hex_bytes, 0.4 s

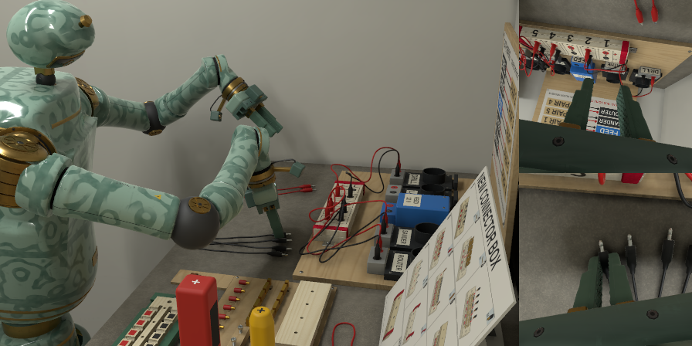R 21 611 1291, 26 96 0, 3 -1 -100, 9. L 21 451 1540, 68 65 -34, 45 1 90, 28. Base. Camera 625, -1 34 94, 100 3 0

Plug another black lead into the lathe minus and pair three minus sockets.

7E36D47B98427FB6FFFFF800800800800800800BE6800800800
